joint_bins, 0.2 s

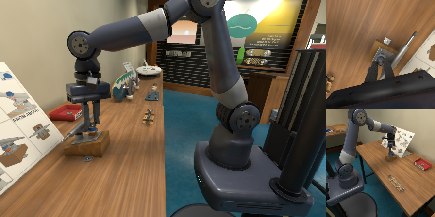R joints -7 33 76 0 71 -131, 538 60 106, 0 0 -100, 67 74 0, 18. Torso joints 449. Base. Camera 319 515 323, -1 -95 -33, -100 -2 7

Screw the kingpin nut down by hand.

128 128 127 128 129 94 42 128 128 128 128
